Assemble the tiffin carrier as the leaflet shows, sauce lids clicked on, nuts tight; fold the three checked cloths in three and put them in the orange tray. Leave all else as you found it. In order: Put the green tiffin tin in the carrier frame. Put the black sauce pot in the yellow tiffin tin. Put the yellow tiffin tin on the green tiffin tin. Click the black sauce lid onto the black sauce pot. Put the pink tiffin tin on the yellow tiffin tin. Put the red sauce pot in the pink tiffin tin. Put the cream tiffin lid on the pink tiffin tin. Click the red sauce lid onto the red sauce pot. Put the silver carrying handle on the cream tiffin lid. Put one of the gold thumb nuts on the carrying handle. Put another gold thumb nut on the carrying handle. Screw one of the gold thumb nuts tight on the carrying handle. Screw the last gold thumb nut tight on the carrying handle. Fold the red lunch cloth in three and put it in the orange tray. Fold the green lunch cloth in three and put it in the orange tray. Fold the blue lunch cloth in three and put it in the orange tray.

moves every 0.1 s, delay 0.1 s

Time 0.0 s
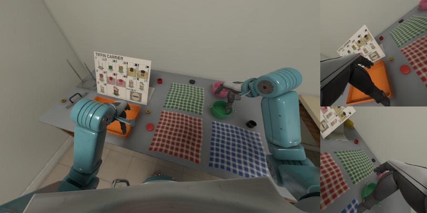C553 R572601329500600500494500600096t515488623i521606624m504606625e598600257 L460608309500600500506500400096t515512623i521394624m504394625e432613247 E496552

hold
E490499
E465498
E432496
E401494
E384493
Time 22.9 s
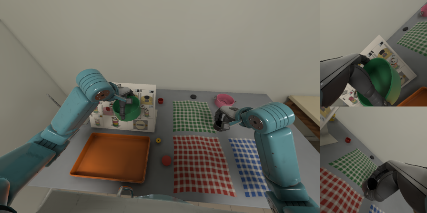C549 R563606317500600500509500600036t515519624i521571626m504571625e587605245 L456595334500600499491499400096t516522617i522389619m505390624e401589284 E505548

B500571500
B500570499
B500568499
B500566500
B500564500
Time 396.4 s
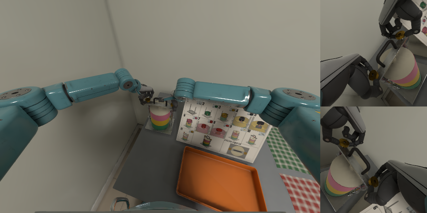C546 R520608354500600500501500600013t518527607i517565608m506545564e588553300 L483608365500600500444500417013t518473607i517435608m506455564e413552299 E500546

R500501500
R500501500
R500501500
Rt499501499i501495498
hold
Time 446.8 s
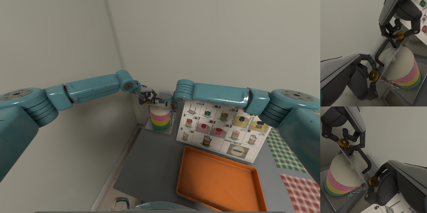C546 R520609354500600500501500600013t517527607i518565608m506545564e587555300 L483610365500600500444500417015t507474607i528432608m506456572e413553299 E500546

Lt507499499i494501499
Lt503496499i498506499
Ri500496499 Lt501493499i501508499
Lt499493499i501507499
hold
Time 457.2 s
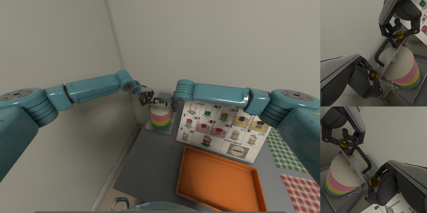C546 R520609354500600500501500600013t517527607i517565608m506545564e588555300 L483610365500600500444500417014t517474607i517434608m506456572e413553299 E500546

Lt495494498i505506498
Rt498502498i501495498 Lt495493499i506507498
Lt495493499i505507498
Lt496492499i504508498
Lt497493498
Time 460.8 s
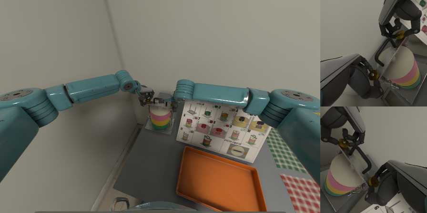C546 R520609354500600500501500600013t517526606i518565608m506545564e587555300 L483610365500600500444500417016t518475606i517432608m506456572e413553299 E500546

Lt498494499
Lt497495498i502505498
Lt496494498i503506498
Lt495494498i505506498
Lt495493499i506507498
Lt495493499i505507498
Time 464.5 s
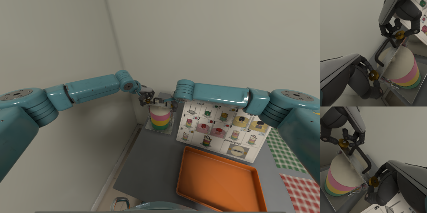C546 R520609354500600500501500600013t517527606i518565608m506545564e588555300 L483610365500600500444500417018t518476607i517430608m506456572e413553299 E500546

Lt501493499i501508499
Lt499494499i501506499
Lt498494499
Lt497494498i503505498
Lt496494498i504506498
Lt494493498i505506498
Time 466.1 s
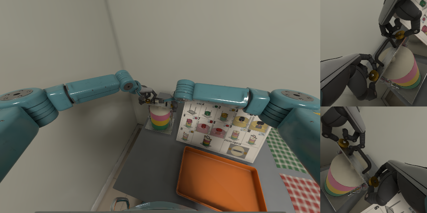C546 R520609354500600500501500600013t517527606i518565608m506545564e588555300 L483610365500600500444500417014t505473607i529433608m506456572e413553299 E500546

Lt512502500i489498500
Lt507499499i494501499
Lt503496499i499505499
Lt501493499i501508499
Lt499493499i501507499
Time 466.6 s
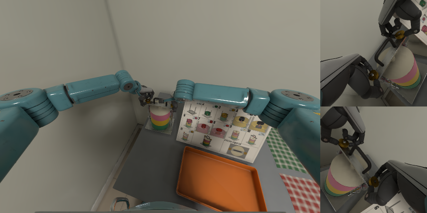C546 R520609354500600500501500600013t517527606i518565608m506545564e588555300 L483610365500600500444500417015t519474606i518433607m506456572e413553299 E500546

hold
Lt497495498i502505498
Lt496494498i503505498
Lt495494498i505506498
Lt494493498i505507498
Lt495493499i505507498
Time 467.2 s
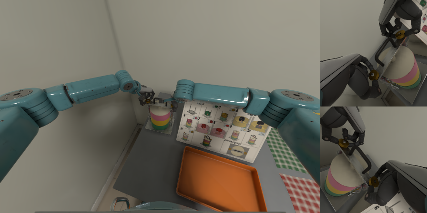C546 R520609354500600500501500600013t517527606i518565608m506545564e588555300 L482610365500600500444500417012t512472606i522434608m506456572e413553299 E500546

Lt496493499i504508498
Lt497493499
Lt499495499
Lt498499500i501504498
Lt496504500i503499499
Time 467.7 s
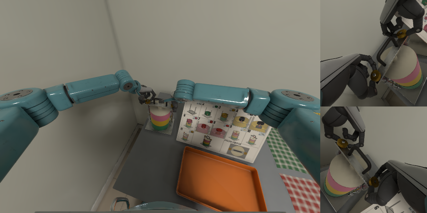C546 R520609354500600500501500600013t517527606i518565608m506545564e588554300 L482610365500600500445500417007t506468606i528437609m506456572e413553299 E500546

Lt496505500i503496499
Lt501505500i500494500
Lt507504500i494494500
Lt512504500i490495500
Lt512503500i489497500
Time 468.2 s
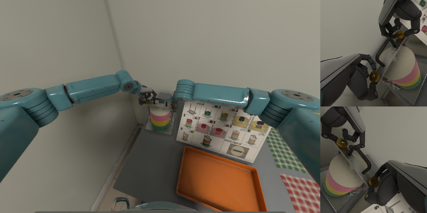C546 R520609354500600500501500600013t517527606i518565608m506545564e588555300 L483610365500600500444500417016t507475606i527431608m506456572e413553299 E500546

Lt499500500i500500501
Lt503501500i497499500m500500502
Lt503501500i497499500
Lt506502500
L500500500i497499500
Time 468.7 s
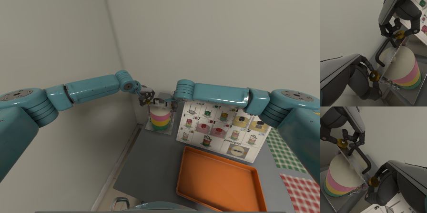C546 R520609354500600500501500600013t517527606i518565608m506545564e588555300 L483610365500600500444500417020t515477607i518429608m506456574e413553299 E500546

L500500498t503501500
L500499497
Lt501501499
L500500499t499500500
hold
hold
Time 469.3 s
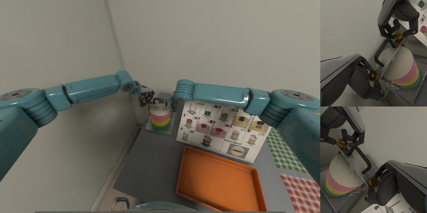C546 R520609354500600500501500600013t517527606i518565608m506545564e588555300 L483610364500600500444500417022t518479606i517428608m506456574e413553299 E500546

L499500500t499500500
hold
Lt500495500i501505500
hold
Li500505500
Lt500501500i501505500
Li500501499
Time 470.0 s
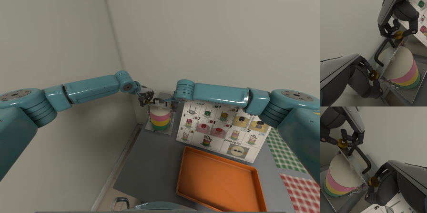C546 R520609354500600500501500600013t517527606i518565608m506545564e588555300 L482610364500600500444500417016t517475607i517433608m506456574e413553298 E500546

Lt500499499i501503499m500500499
Li500503498m500500497
Lt500496499i500504499
Li500505498m500500497
Lm500500497
Lm500500497
Lm500500497
Lm500500497
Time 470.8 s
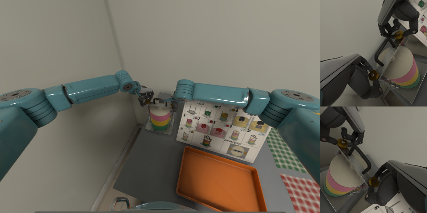C546 R520609354500600500501500600013t517527606i518565608m506545564e588555300 L482610364500600500444500417014t517474607i517434608m506456569e413553298 E500546

Li501504499m500500497
Lt500499499i501503499
Lm500500501
hold
hold
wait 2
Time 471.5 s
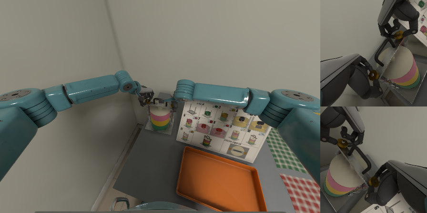C546 R520609354500600500501500600013t517527606i518565608m506545564e588555300 L482610364500600500444500417014t517474606i518434608m506456567e413553298 E500546

Lt500498499i500501499m500500501
Lt500502500i500496500m500500502
Lt500503500i500495500m500500503
Lt501503500m500500503
Li499498500m500500503
L500500500t502501500
Lt501500500i499501500m500500502
Lt501498500i500503500
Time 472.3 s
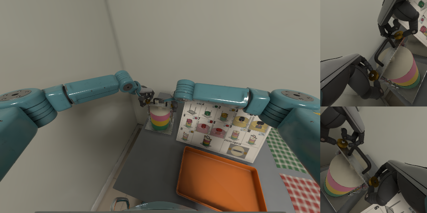C546 R520609354500600500501500600013t517527606i518565608m506545564e588555300 L483610364500600500444500417020t519477606i517429608m506456572e413553298 E500546

Lt500495499i501507499
Lt500493499i501508499m500500501
Lt499494499i501507499
Lt498495499
Lt496495499i502505499m500499501
Lt496495499i504505498
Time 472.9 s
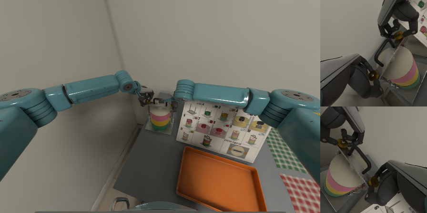C546 R520609354500600500501500600013t517527606i518565608m506545564e588555300 L483610364500600500444500417014t518474607i517434608m506457573e413553299 E500546

Lt494494499i505506498
Lt494493498i506506498
Lt493492498i504506498
Lt495493498i503506498
Lt496493499i502506499
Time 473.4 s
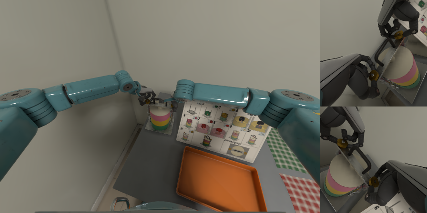C546 R520609354500600500501500600013t517527606i518565608m506545564e588555300 L483610364500600500444500417010t509471607i526436608m506456574e413553298 E500546

Lt496499500i504501500
Lt495502500i504498500
Lt496503500i504496500
Lt500504500i499495500
Lt507504500i493494500
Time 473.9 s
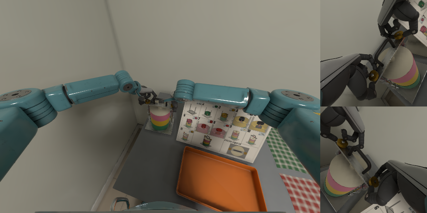C546 R520609354500600500501500600013t517527606i518565608m506545564e588555300 L483610364500600500444500417012t503472607i532435608m506456574e413553298 E500546

Lt513504500i487495500
Lt514503500i488497500
Lt510500500i493501500
Lt504497499i497505499
Lt501494499i500508499
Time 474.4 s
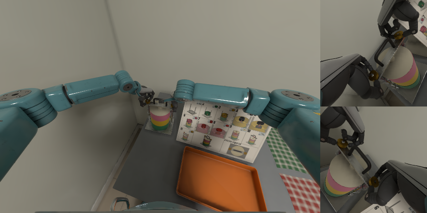C546 R520609354500600500501500600013t517527606i518565608m506545564e588555300 L483610364500600500444500417019t519476607i518430608m506456574e413553298 E500546

Lt499493499i501508499
hold
Lt498495498i502505498
Lt496495498i503505498
Lt494494498i504506498
Lt493493498i505506498
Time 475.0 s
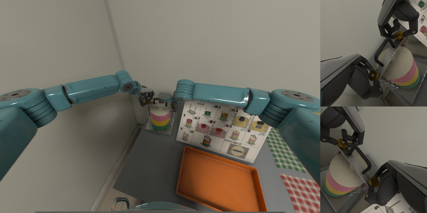C546 R520609354500600500501500600013t517527606i518565608m506545564e588555300 L483610364500600500444500417014t517474607i519434608m506456574e413553298 E500546

Lt493493498i505507498
Lt494492499i504507498
Li503506498
Lt496498500i504501500
Lt496501500i504499500
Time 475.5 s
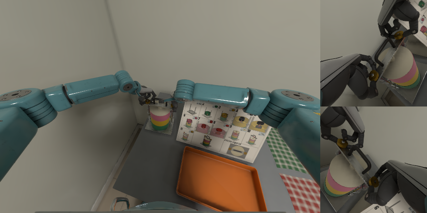C546 R520609354500600500501500600013t517527606i518565608m506545564e587555300 L483610364500600500444500417009t507470607i528438608m506456574e413553298 E500546

Lt495503499i504496500
Lt498503500i501496500
Lt504504500i495494500
Lt511504500i489495500
Lt514504500i486496500
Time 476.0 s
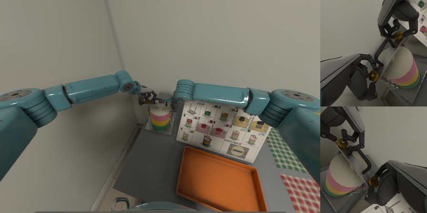C546 R520609354500600500501500600013t517527606i518565608m506545564e588555300 L483610364500600500444500417016t506474607i529432608m506456574e413553298 E500546

Lt512501500i491499500
Lt507498499i496503499
Lt502495499i499507499
Lt500493499i500508499
Lt499494499i501506499
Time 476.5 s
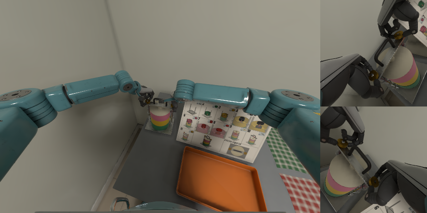C546 R520609354500600500501500600013t517527606i518565608m506545564e588555300 L483610364500600500444500417015t519475606i517433608m506456574e413553299 E500546

Lt498495499
Lt497495498i502505498
Lt496495498i502505498
Lt495495498i503505498
Li504506498
Lt495494498i504506498
Lt495494498i503506498
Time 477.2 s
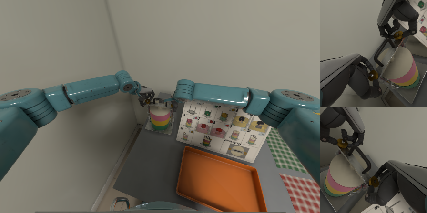C546 R520609354500600500501500600013t517527606i518565608m506545564e588555300 L483610363500600500444500417014t515474607i521434608m506456574e413553299 E500546

Lt495494499
Lt496501500i502499500
Lt497503500i503496500
Li502495500
Lt502503500i499496500
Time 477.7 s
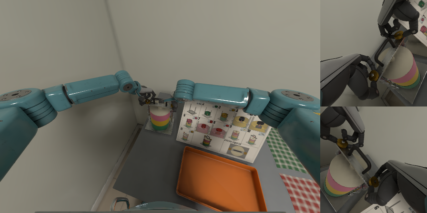C546 R520609354500600500501500600013t517527606i518565608m506545564e587555300 L482610364500600500444500417015t508474606i526434608m506456574e413553298 E500546

Lt506502500i494497500
Lt510502500i491498500
Lt509501500i492498500
Lt506499500i496501500
Lt502496499i499505499
